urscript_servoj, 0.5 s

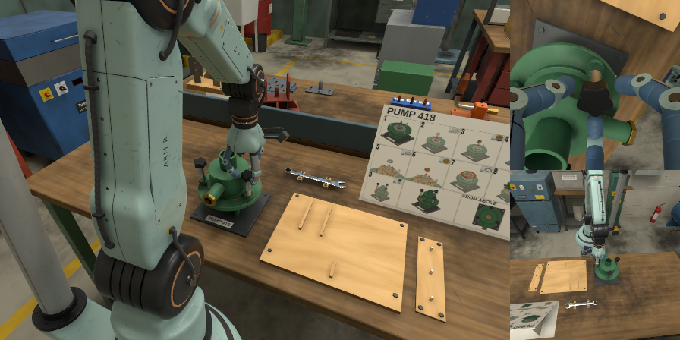R joints -5 1 125 -1 46 -165, 346 30 165, 0 0 -100, -99 16 0, 43, tips 0 -29 147, 26 15 147, -26 15 147. Torso joints 273. Base. Camera -199 -261 653, 71 35 -61, 43 -90 -2
servoj([-0.0871, 0.0207, 2.1782, -0.0201, 0.7989, -2.8833])
rq_move(178)
set_thumb([0.000, -0.029, 0.147])
set_index([0.026, 0.015, 0.147])
set_middle([-0.026, 0.015, 0.147])
set_torso([0.273])
set_base([0.000, 0.000, 0.0000])

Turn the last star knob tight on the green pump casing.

servoj([-0.0809, 0.0214, 2.1784, -0.0082, 0.8003, -2.7327])
rq_move(227)
set_thumb([0.000, -0.017, 0.144])
set_index([0.012, 0.007, 0.142])
set_middle([-0.011, 0.006, 0.142])
